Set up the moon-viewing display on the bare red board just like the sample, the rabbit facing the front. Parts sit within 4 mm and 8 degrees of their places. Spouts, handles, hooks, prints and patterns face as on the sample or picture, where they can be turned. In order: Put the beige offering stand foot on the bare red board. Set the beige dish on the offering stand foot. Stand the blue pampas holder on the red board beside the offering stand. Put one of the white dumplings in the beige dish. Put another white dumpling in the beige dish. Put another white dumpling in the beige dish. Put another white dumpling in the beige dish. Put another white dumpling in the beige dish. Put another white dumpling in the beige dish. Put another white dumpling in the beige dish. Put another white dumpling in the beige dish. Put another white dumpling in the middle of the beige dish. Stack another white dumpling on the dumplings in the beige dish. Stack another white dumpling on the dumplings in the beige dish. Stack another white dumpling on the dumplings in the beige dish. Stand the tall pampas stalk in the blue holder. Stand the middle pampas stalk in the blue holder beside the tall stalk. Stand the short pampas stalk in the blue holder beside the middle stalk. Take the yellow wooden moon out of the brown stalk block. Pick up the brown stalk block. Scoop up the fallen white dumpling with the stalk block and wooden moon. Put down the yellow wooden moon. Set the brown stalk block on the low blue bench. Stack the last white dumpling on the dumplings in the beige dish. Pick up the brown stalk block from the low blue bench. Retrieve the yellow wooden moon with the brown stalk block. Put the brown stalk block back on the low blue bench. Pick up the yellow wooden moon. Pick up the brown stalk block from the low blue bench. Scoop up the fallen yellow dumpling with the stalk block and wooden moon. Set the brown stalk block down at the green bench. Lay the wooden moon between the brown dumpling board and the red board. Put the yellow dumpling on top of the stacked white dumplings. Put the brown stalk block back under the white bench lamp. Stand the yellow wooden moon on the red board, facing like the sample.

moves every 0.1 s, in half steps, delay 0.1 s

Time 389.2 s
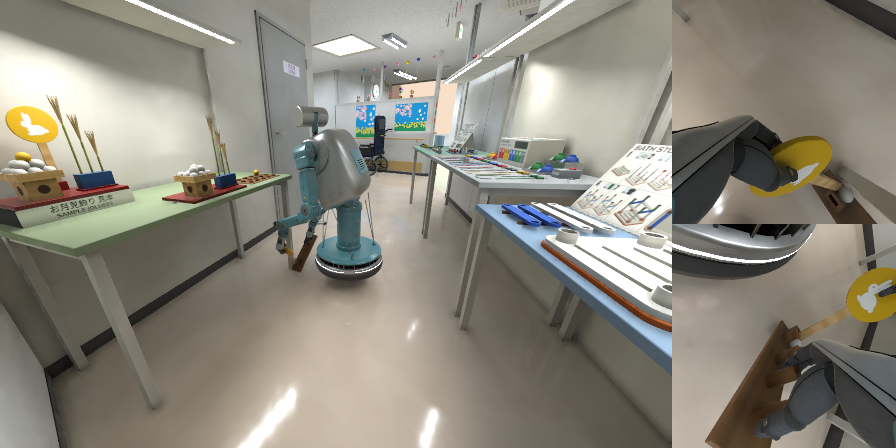C522 R444709692482582554458543420075t515502625i521593627m504590627e503607712 L410692618515573566539434564003t514463624i521445625m503443625e466605565

L500500500500500500500
hold
hold
R502494498 L500496500500502502500
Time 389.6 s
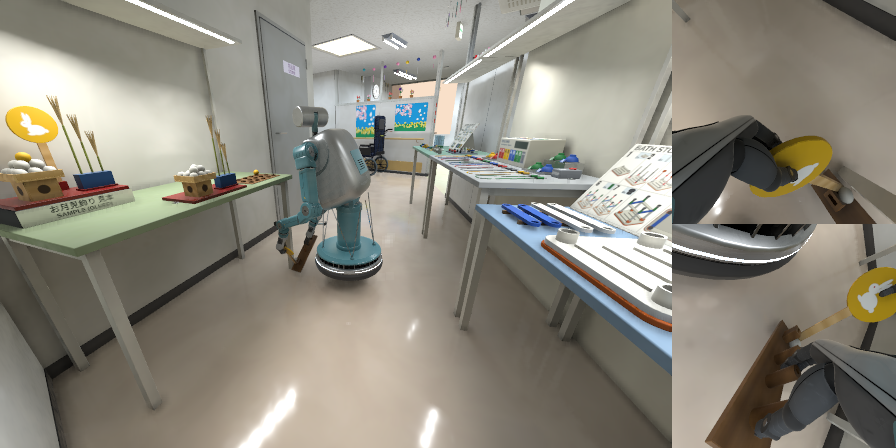C522 R444709692482582554458543420075t515502625i521593627m504590627e503607712 L410692618515573566539434564003t514463624i521445625m503443625e466605565

R505490497 L500490500501506504500
R509488498499502504500 L502484500501508506500
R509484498 L502480502501510506500
R511482498499502504500 L504478503500512508500
